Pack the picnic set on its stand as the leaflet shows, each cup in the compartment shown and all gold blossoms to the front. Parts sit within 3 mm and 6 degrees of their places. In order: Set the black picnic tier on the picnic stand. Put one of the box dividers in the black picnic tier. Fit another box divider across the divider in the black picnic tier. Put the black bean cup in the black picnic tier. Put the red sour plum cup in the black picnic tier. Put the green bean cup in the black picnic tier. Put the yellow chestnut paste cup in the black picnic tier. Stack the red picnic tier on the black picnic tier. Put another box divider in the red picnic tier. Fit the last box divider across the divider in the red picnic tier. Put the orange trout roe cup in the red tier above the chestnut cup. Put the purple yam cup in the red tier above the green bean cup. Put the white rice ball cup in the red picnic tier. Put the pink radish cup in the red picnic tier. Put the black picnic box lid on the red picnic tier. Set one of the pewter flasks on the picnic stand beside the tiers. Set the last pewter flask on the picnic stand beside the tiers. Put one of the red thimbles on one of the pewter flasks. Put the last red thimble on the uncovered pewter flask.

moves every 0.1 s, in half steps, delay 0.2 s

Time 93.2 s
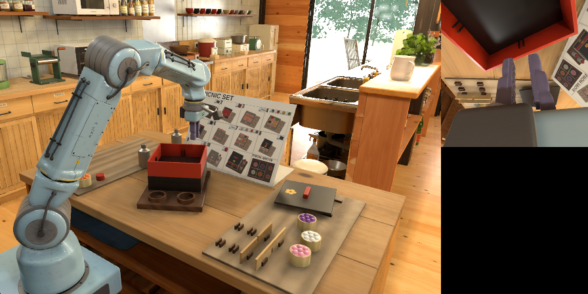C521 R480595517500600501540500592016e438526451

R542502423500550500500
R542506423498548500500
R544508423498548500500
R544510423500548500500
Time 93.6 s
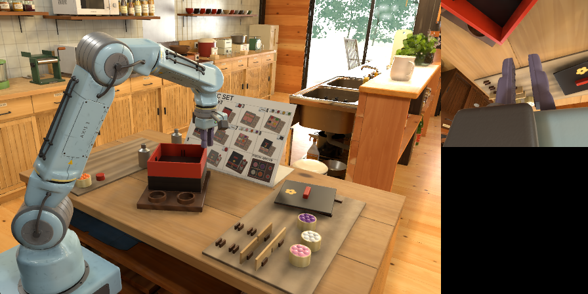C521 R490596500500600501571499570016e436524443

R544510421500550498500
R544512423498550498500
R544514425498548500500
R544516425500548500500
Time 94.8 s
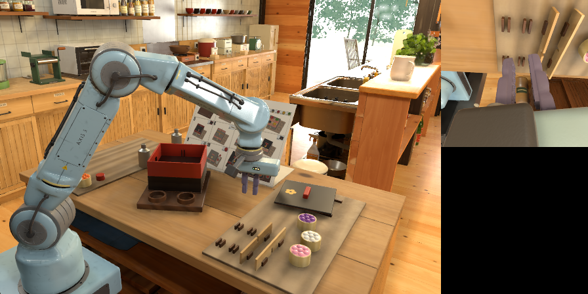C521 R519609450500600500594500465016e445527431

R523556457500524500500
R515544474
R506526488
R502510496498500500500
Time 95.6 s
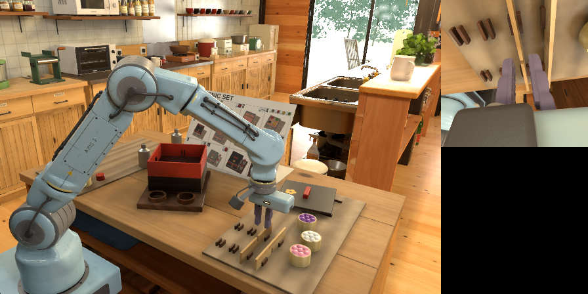C521 R526623438501600500583499444016e455534427

R500516500
R502534500
R502540498
R502536498
R502526498
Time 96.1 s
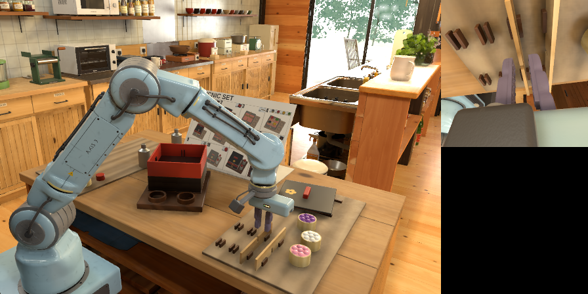C521 R526627438501600500583499444016e457535427

R502516498
R500506498
hold
hold
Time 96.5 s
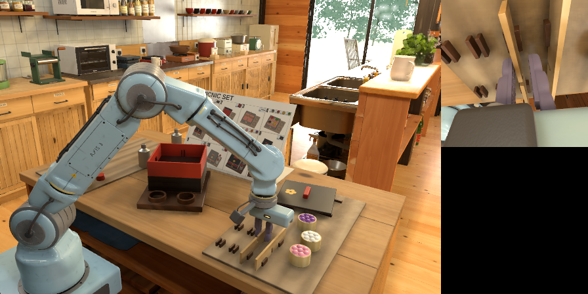C521 R527633438500600500583499444016e459537427

R500500500502500498484
hold
R500500500500500500500
hold
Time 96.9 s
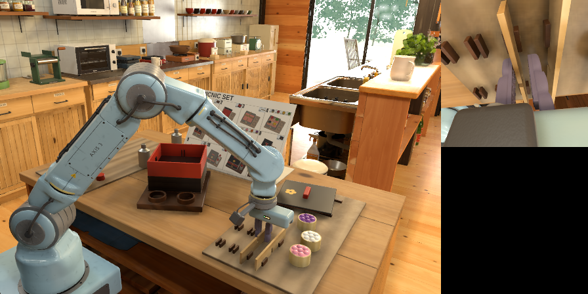C521 R527633438501600500583499444011e459537427

hold
hold
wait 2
R500482500
R498458502
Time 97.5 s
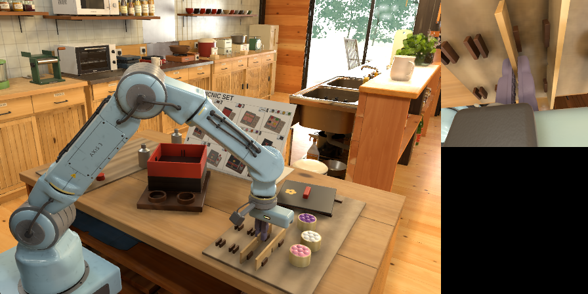C521 R527633438501600500583499444004e459537427

R494428508500498500500
R490412518500496502500
R475408537502492502500
R462420555502488504500
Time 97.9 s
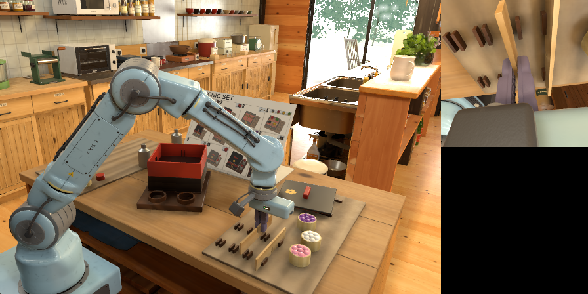C521 R526625438501600500583499444004e455534427

R452436569502486506500
R448450579502486506500
R444460584502484506500
R442470586502484506500
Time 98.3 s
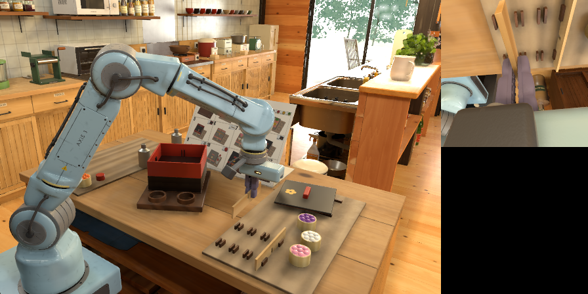C521 R518607449498600501587502451004e445527431

R442476586502484506500
R440480588502484506500
R437486590500484506500
R437490590500484506500
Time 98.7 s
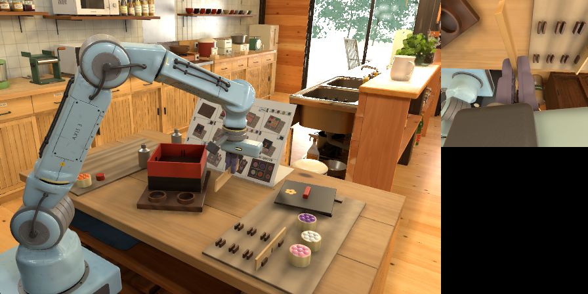C521 R505599468494600502592506462004e437524436

R439494590502484506500
R439496590502484506500e497502522
R439498590500484506500
R442502588500484506500
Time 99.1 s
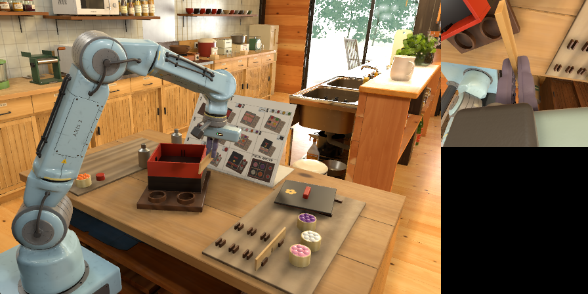C521 R491597488490599501596510474004e433523442

R439508590500484506500
R440510588502484504500
R444514582502488504500
R452518571500492504500
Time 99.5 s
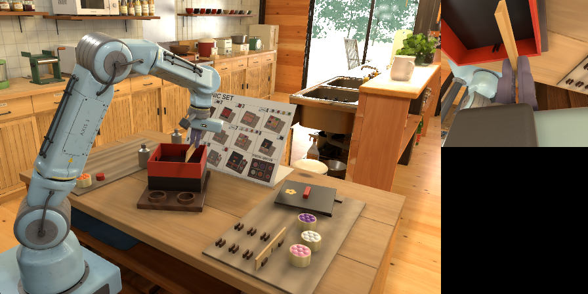C521 R478597508485599499598515486004e434524449

R467520551
R481514529
R492508512
hold
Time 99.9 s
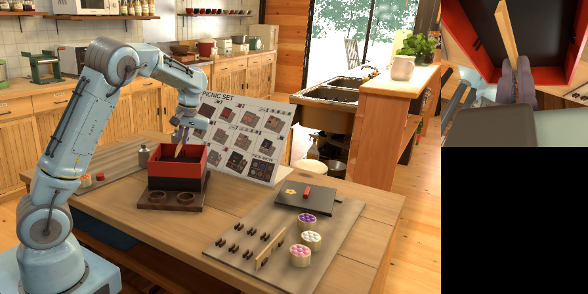C521 R467601524483598498598517493004e436527457

hold
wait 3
R502498498
hold
hold
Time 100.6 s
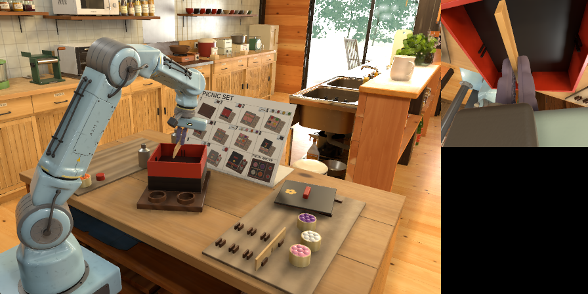C521 R466602525483598499598517493004e436528458

hold
R502510500500500498500
R502518500
R502514502
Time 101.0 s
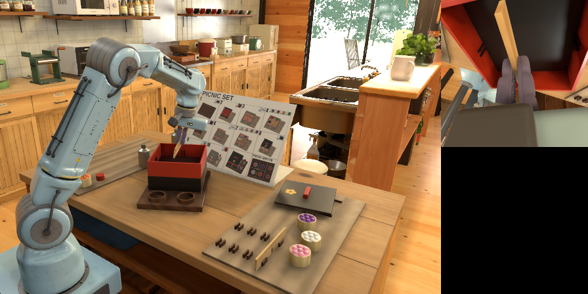C521 R466602525483599499598517493004e436527458

R500506504502500500500
R500512502504500498500
R500520498506502498500
R500522498
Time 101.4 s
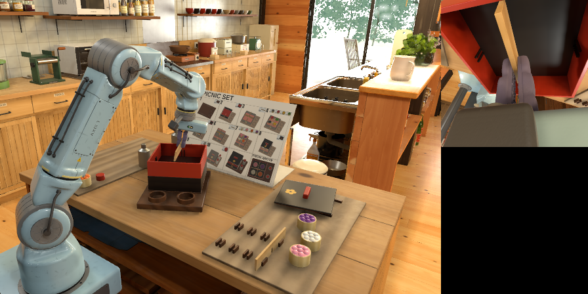C521 R467605525484599500598516493004e437528459

R500520498502500500500
R502514500
R504506500
R502504500500500490500
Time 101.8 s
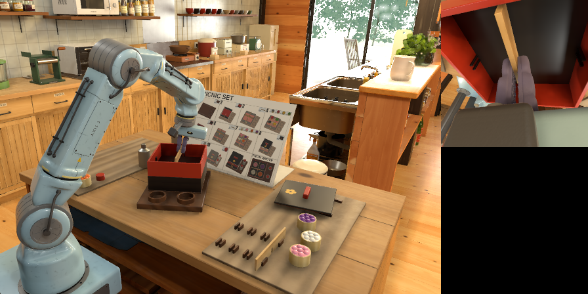C521 R467609525484599502598516493004e437528458

R500506500501500482500
R500506500500500486500
hold
hold
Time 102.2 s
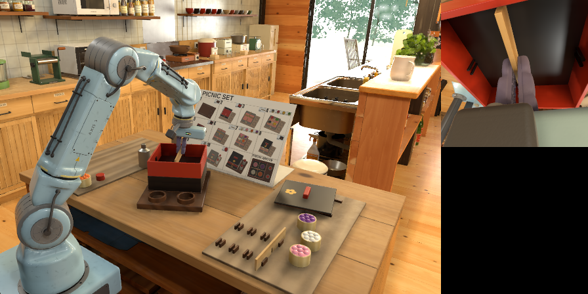C521 R466610525492600503599508493004e435527459

R500508500498500490500
R498516500497500480500
R498520500
R500520500500500496500
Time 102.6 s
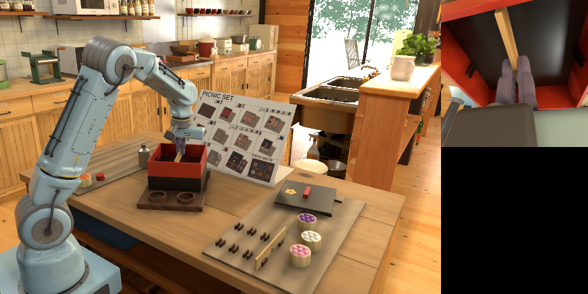C521 R466612525498600502600503492004e434527459

R502518498
R500512500500500500510
R500504500500500500507
hold
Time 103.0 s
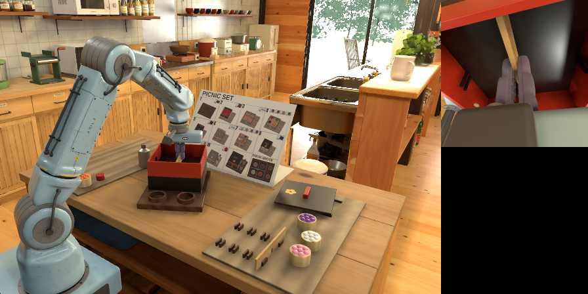C521 R466616525502600502600499492004e433527460

R500500500
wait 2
R498484500
R496466498
R498444494
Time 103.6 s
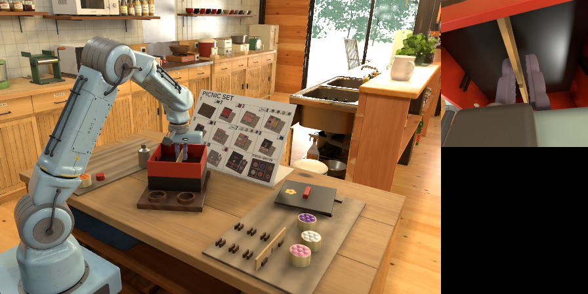C521 R466616525502600502600499492013e433527460

R506432488500500500503
R527442461500502500500
R548460433500506500500
R562478418500510502500
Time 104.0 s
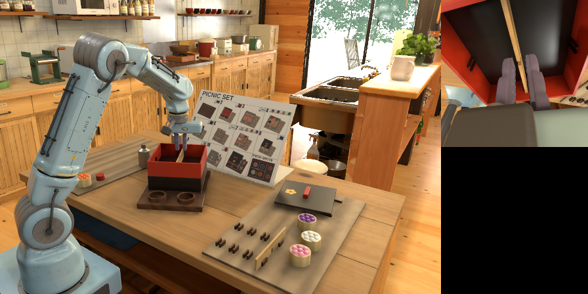C521 R466605524502600502600498492013e429524457

R562490414498512502500
R564496412498514500500
R564498412500516500500
R564502414500516500500
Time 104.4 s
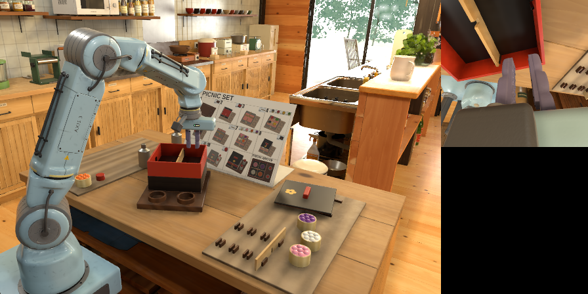C521 R478599507501600501599499486016e427521448

R564506412500516500500e521504471
R564508412500516500500
R562510414500514500500
R562512416498514500500
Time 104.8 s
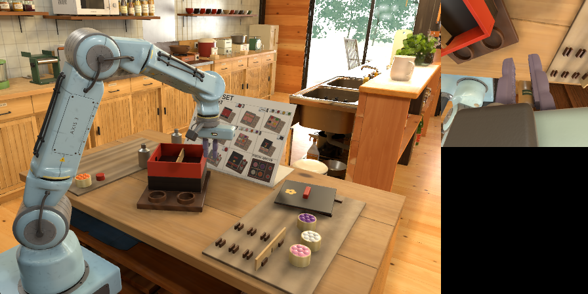C521 R493599488501600501596499474016e430521442

R564516414498516500500
R564520414500516500500
R564522414500516500500
R562526416500514500500
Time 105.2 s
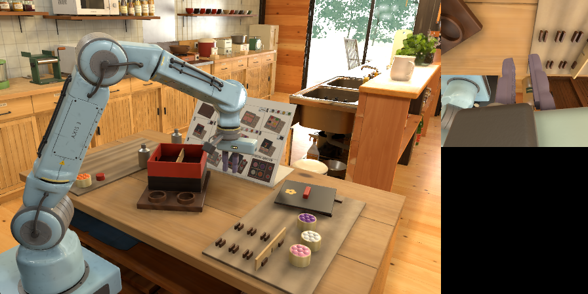C521 R509603466501600500592499461016e439524436

R560530418500514500500
R558538420500516500500
R556544424500516500500
R550550433498512500500
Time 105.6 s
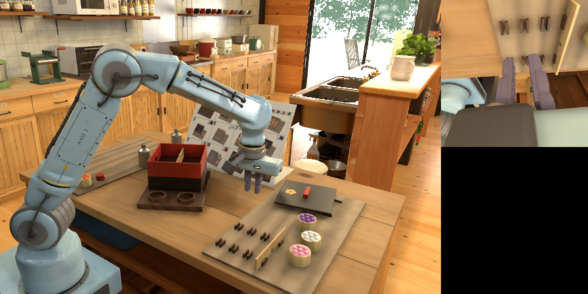C521 R521608450501600500588500452016e447528432

R540554445498508500500
R525548465
R515534480500502498500
R506518492
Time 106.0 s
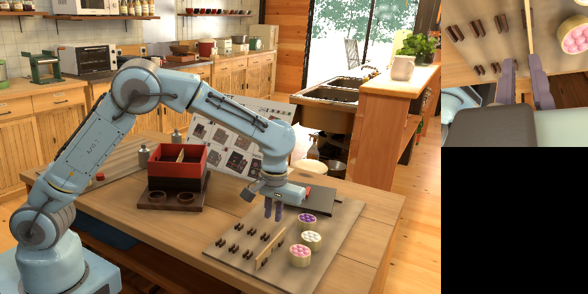C521 R532619435500600500583500444016e458536427

hold
hold
hold
R500516500
